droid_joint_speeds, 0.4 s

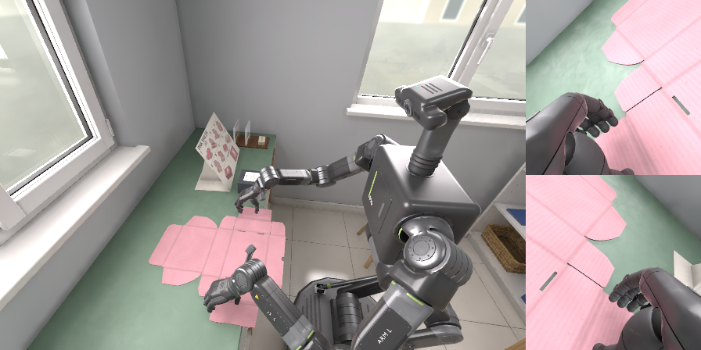R joints 31 29 -30 99 22 -81 31, 520 -212 779, -9 0 -100, 100 -1 -9, 56, tips 15 11 124, 21 82 125, 4 83 125, -12 83 122, -28 85 109. L joints 38 35 -41 98 28 -77 39, 523 206 781, -9 0 -100, -100 0 9, 57, tips 15 -11 125, 22 -83 125, 4 -83 125, -12 -83 122, -27 -85 109. Torso joints 276. Base. Camera 378 580 1611, 8 -79 -61, -99 -13 3

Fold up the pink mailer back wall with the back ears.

[0.00, 0.00, 0.00, -0.01, 0.00, 0.00, 0.00, 0.41, 0.000, 0.000, 0.000, 0.000, 0.000, 0.000, 0.000, 0.000, 0.000, 0.000, 0.000, 0.000, 0.000, 0.000, 0.000, 0.00, 0.00, 0.00, -0.01, 0.00, 0.00, 0.00, 0.41, 0.000, 0.000, 0.000, 0.000, 0.000, 0.000, 0.000, 0.000, 0.000, 0.000, 0.000, 0.000, 0.000, 0.000, 0.000, 0.000, 0.001, 0.000, 0.000]
